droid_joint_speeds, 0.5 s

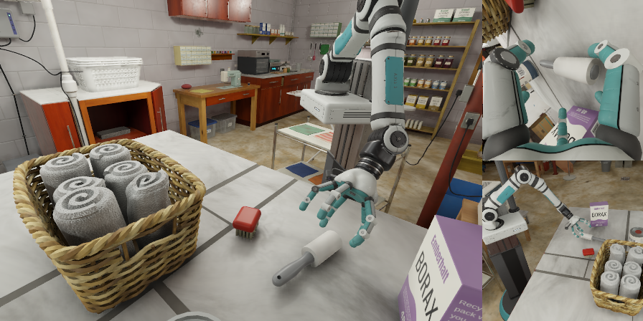R joints -82 49 100 -98 34 29, 282 633 85, 61 41 -68, -70 67 -22, 132, tips 0 -77 147, 68 -22 146, 43 59 147, -43 59 147, -71 -23 147. Torso joints 897. Camera 537 1072 467, -7 -90 -43, -100 7 2

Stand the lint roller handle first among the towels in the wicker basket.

[0.02, 0.10, -0.07, -0.07, 0.00, 0.06, 0.27, 0.000, 0.012, 0.000, -0.014, 0.004, 0.000, -0.008, -0.011, 0.000, 0.008, -0.012, 0.000, 0.011, 0.004, 0.000, 0.000]
